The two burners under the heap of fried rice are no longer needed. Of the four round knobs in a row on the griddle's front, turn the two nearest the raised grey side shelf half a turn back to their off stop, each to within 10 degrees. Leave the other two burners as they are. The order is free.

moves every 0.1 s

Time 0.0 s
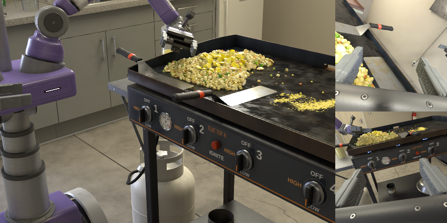C522 R410604541589507545546498411094e329546557 L511603639497507400405468500094e463543707

hold
L502497494505499500500
L505493485512498499494
L506489474520498499500
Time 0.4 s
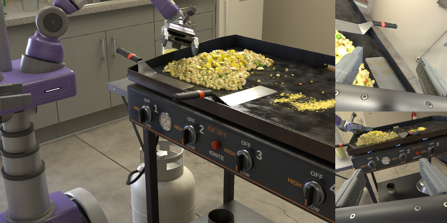C522 R410604541589507545546498411094e329546557 L512601635499519402405469495094e461539704

L507487465526498502489
L508489460529495503500
L508495460529492504491
L508501462527487502500
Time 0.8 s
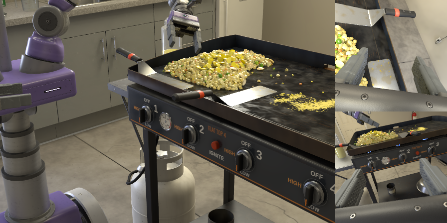C522 R410604541589507545546498411094e329546557 L516598618504557418408469474078e454528692

L509507464524483499494
L506512464519479494500
L502515463513476489494
L493515466505475485500
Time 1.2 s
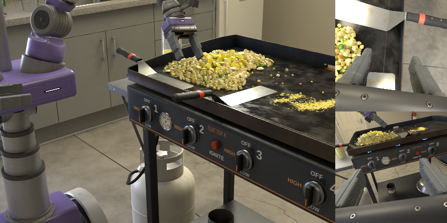C522 R410604541589507545546498411094e329546557 L518602602534572440420489441066e449522679

L483514470499475483495
L477513482496475483500
L475512495496474484496
L476511507498472485500
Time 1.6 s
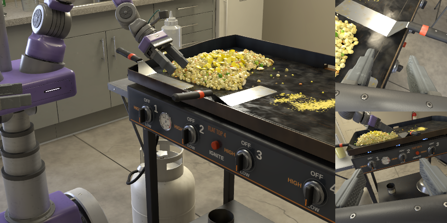C522 R410604541589507545546498411094e329546557 L509607596570557457446502416057e442519667

L477508513501472486496
L476505517502472487500
L475503518502471488497
L472502518502471488500
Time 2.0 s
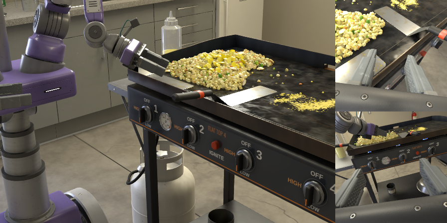C522 R410604541589507545546498411094e329546557 L498609602590542492486510402050e437521651

L468502515502471488497
L463503513501471488500
L460505512499471488497
L459507511499472488500
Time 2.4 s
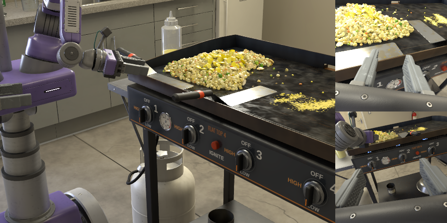C522 R410604541589507545546498411094e329546557 L482609607592525530529509405044e429530631

L460509511499472488500
L465509511499475489500
L474508510499479490500e481525474
L486505507500487493500e483516483
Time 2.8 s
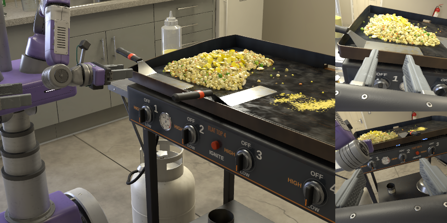C522 R410604541589507545546498411094e329546557 L469612611580511559559501420044e421541617

L494502503500495497497
L499501501500499500497
L501500500500500500497
L501500500500500500497
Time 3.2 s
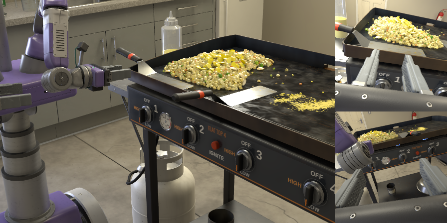C522 R410604541589507545546498411094e329546557 L468613612579510561561500421041e419543615

hold
hold
L500501500
R500504500e500504500 L500504500e500504500
R500511500e500511500 L500510500e500511500
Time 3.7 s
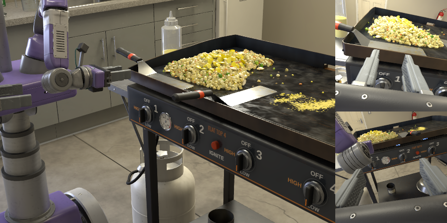C522 R410604541589507545546498411094e329546557 L468613612579510561561500421041e419544615

R500518500e500517500 L500517500e500518500
R500522500e500521499 L500523499e500522499
R500525500e500524498 L500526499e500525498
R500524500e500524499 L500524500e500524499
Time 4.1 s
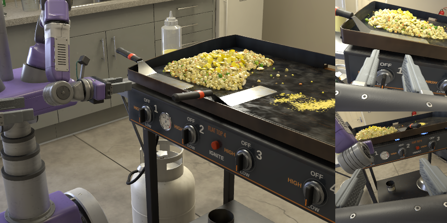C522 R410615541589507545546498411094e329555556 L468624611579510561561500421041e419553615

R500523500e500523500 L500523501e500523500
R500523500e501523500 L500523501e500523500
R500522500e500522500 L500522500e500522500
R500522500e500522500 L500522499e500522500
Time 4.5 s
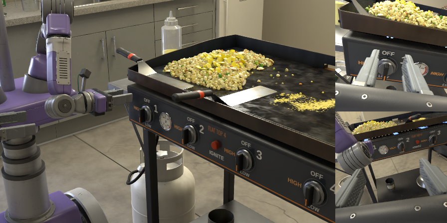C522 R410625541589507545546498411094e329565556 L468634611579510561561500421041e419563615

R500522500e500522500 L500522500e500522500
R500521500e500522500 L500521500e500522500
R500521500e500521500 L500521500e500521500
R500520500e500520500 L500520500e500521500
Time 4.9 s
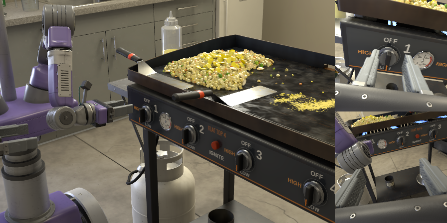C522 R410634541589507545546498411094e329575556 L468643611579510561561500421041e419572615

R500518500e500519501 L500518500e500519501
R500512500e499515502 L500512500e500514503
R500506500 L500506500
R500501500 L500501500
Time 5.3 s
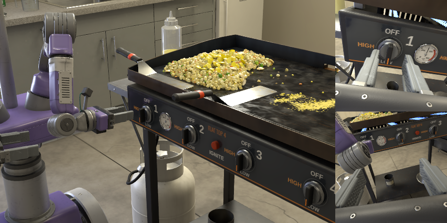C522 R410638541589507545546498411094e328581557 L468648612579510561561500421041e419578615

hold
hold
hold
L507509506500499500497e495505496
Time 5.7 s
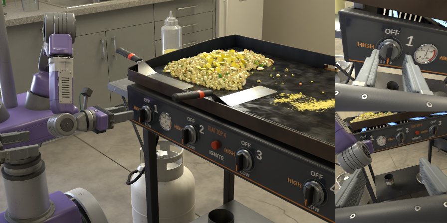C522 R410639541589507545546498411094e328581557 L468648612579510561561500421041e419578615

L514517512500499500495e497508495
L518516514500499500500
L518511514
L515506513
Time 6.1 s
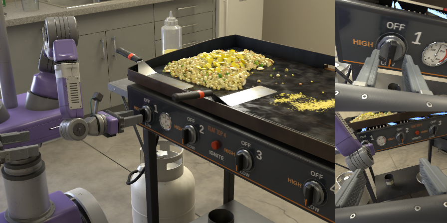C522 R410639541589507545546498411094e328581557 L476654618578510562562500422036e421581614

L511503510
L508501506500500500497
L506501504
L504501502
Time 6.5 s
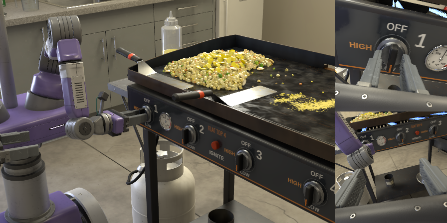C522 R410639541589507545546498411094e328581557 L479655621578510562562500422033e423581615

hold
L500500500
L499500500500500500467
L500500500
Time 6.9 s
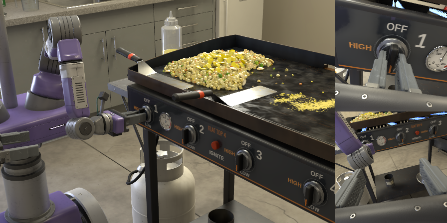C522 R410639541589507545546498411094e328581557 L479655621578510562562500422013e423581615

hold
L500500501
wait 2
L500500501512501510500
L500500501526503520500
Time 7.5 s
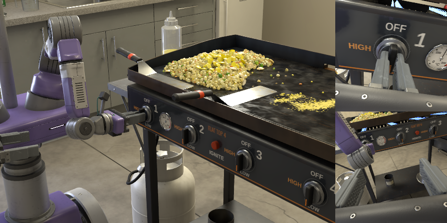C522 R410639541589507545546498411094e328581557 L479655620577510562562508422013e424581615

L500500501536505527500
L500500501541507532500
L500500500544507534500
L500500500544507535500
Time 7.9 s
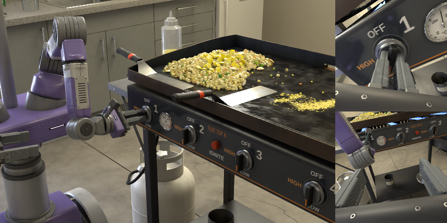C522 R410639541589507545546498411094e328581557 L479654621577510564538572442014e427582616

L500500500544508535500
L501501500544508535500
L501501500544507535500
L500501499544507536500
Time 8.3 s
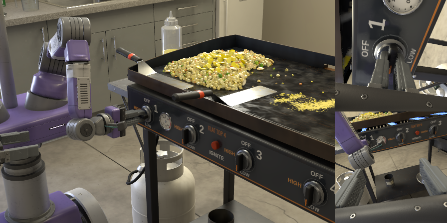C522 R410639541589507545546498411094e328581557 L479654621577508563489599500014e430582617

L500501499543507536500
L500502500543506536500
L500502500543506536500
L501502500542505535500
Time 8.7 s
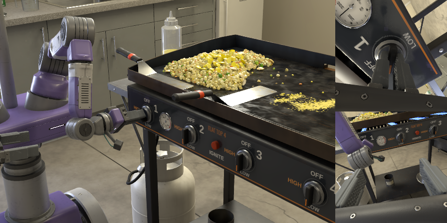C522 R410639541589507545546498411094e328581557 L479654621578509562447562558014e433582619

L501502501537504531500e499499500
L501503501531503525500
L500503501522502519500
L500503501514501513520
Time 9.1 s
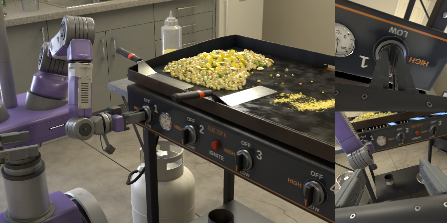C522 R410639541589507545546498411094e328581557 L479654620578509562438507578013e433582619

L500503501507500507500
hold
hold
hold
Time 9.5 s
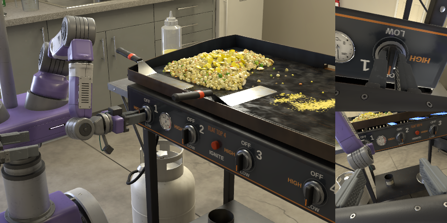C522 R410639541589507545546498411094e328581557 L479655621578510562438499578026e433582619

hold
L500499500500500501500
hold
hold
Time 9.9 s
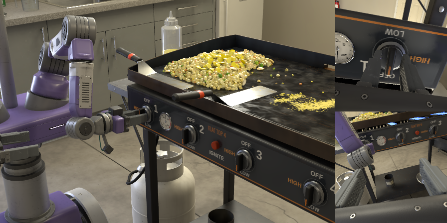C522 R410639541589507545546498411094e328581557 L479655621578511562438498578033e433582619

hold
L493499494
L487498487498500498503e486502492
L487498479486499489500e481504489
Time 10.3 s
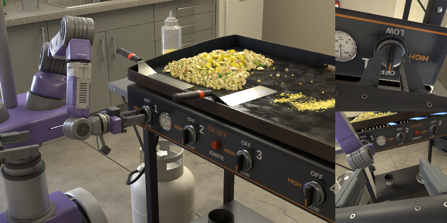C522 R410639541589507545546498411094e328581557 L476654618578510562438500578033e431582617

L492498474472498478504
L498499474464497472500
L503499477461497470500
L507500477459498470500
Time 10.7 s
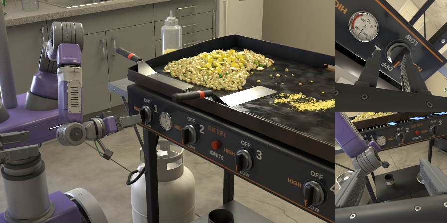C522 R410639541589507545546498411094e328581557 L475654607579509561446557562037e424586613

L510500476459499469500
L513500475459498470500
L515500474458499470500
L517500474458499471500
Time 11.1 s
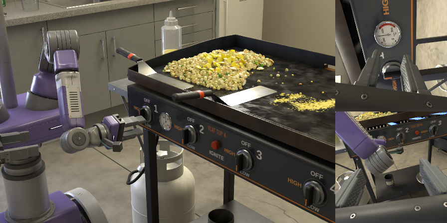C522 R410639541589507545546498411094e328581557 L481653597581507558484598511037e421591609

L518500474458499471500
L519501475458499471500
L520501476457500472500
L521501477457500472500
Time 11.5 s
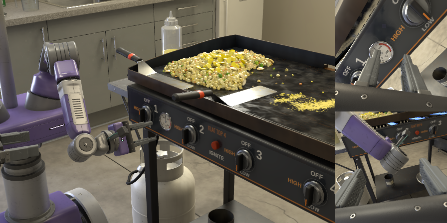C522 R410639541589507545546498411094e328581557 L489654586583506555526584452037e421600606

L522501479457500472500
L522501480457501473500
L524500482459501474497
L529501486468501480500
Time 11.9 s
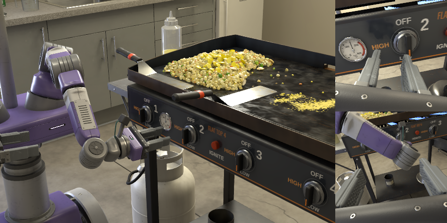C522 R410639541589507545546498411094e328581557 L499654578585504552550524417037e424611605

L533502491478501487500
L528501497489500493500
L520501502497500498496
L514501504
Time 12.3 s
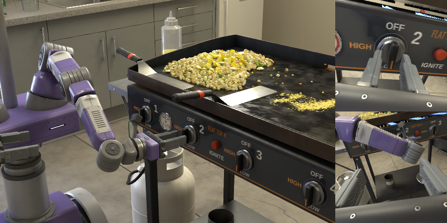C522 R410639541589507545546498411094e328581557 L511655576586503552552500414033e430621606

L510500504500501500467
L505500503
hold
hold
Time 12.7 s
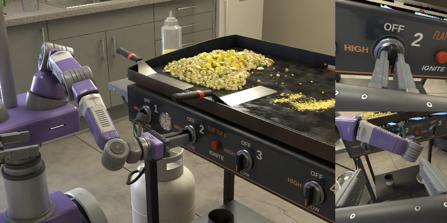C522 R410639540589507545546498411094e328581557 L513655577586503551551500414014e431620607

hold
hold
L501500501514501508500
L501500501528501516500
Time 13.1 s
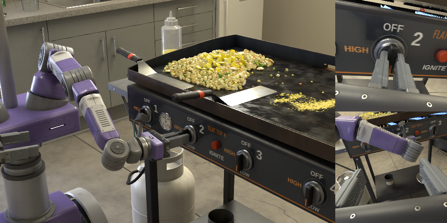C522 R410639541589507545546498411094e328581557 L513655577586504551551508414014e431620607

L501500501540502521500
L501500501547503525500
L501500501550503527500
L502500501550503528500e497497498
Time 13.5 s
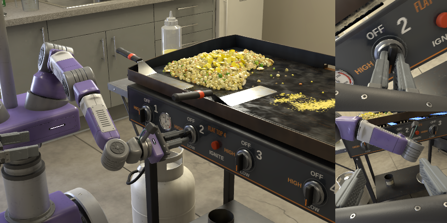C522 R410639540589507545546498411094e328581557 L513654577585503552534572440014e432621607

L502500501549503528500
L502501500549503528500
L503501501550502528500
L503501500550502529500
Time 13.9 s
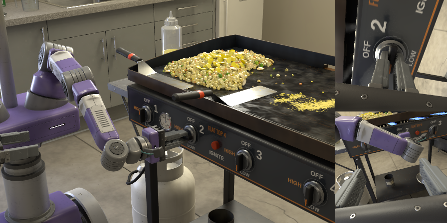C522 R410639541589507545546498411094e328581557 L513654577586502551495600505013e431621607

L503502500549502529500
L503502500550502528500
L502502500551503528500
L502503500549503527500
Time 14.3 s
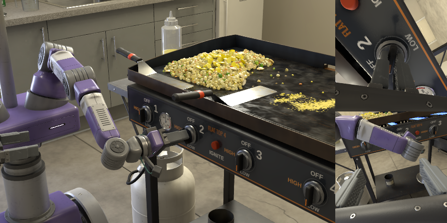C522 R410639541589507545546498411094e328581557 L513654577585504552458563565014e432620607

L502503501543503524500
L502503501536502520500
L501503501527502515500
L501503501518502510519
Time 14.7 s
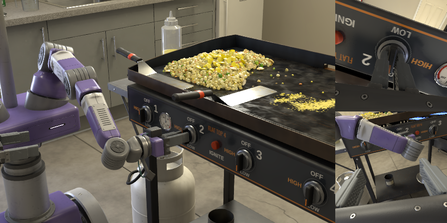C522 R410639541589507545546498411094e328581557 L513654577586504552448509585014e433620608

L501503501510501505500
hold
hold
L501502501502501500500
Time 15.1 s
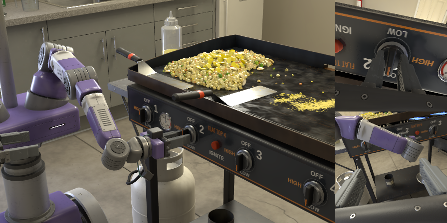C522 R410639541589507545546498411094e328581557 L513655578586504552448499586033e433620608

hold
hold
hold
hold
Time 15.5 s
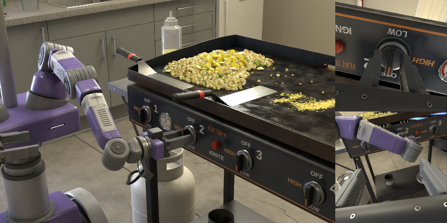C522 R410639541589507545546498411094e328581557 L513655578586503551449498586033e433620608

L492500496500500500533
L483500492500500500540
L474499490500500500540
L468499490500500500540
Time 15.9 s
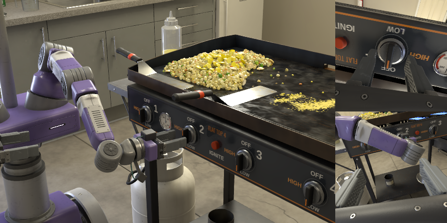C522 R410639541589507545546498411094e328581557 L507654575586503551449498586057e430619606

L465499492500500500537e478491493
L465499495
L469498498
L477499500
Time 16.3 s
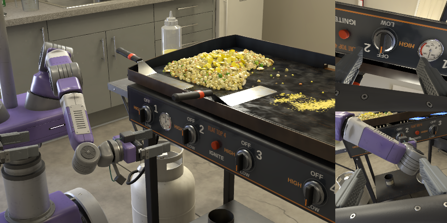C522 R410639541589507545546498411094e328581557 L493654572586503551449498586094e422615604

L487500501
hold
L500500500
hold
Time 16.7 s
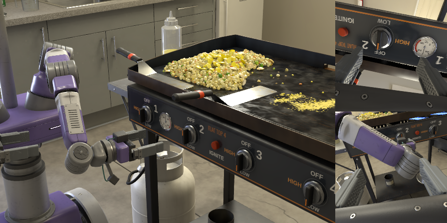C522 R410639541589507545546498411094e328581557 L489654572586503551449498586094e420613603

hold
hold
hold
hold
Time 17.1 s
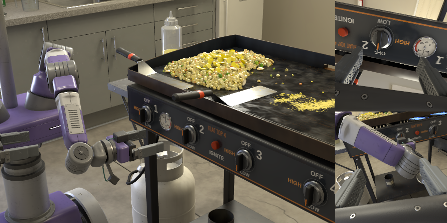C522 R410639541589507545546498411094e328581557 L489654572586503551449498586094e420613603

hold
hold
hold
hold
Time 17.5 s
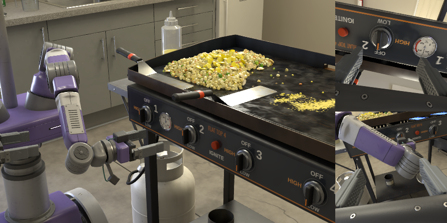C522 R410639541589507545546498411094e328581557 L489654572586503551449498586094e420613603

hold
hold
hold
hold
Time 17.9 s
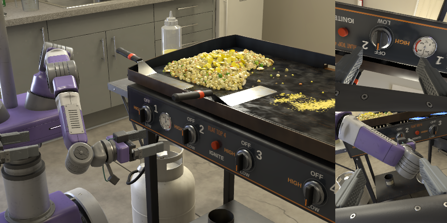C522 R410639541589507545546498411094e328581557 L489654572586503551449498586094e420613603

hold
hold
hold
hold
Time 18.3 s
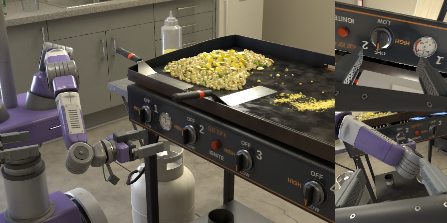C522 R410639541589507545546498411094e328581557 L489654572586503551449498586094e420613603

done
